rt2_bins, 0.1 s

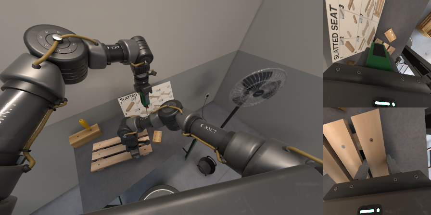R 410 105 37, 0 0 -100, -99 -17 0, 50. L 599 3 331, 0 0 -100, -91 -42 0, 42. Base. Camera 128 -13 771, 66 -12 -75, -17 -98 0

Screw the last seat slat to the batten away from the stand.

0 128 128 127 127 128 128 163 128 128 128 128 128 128 181 128 128 128
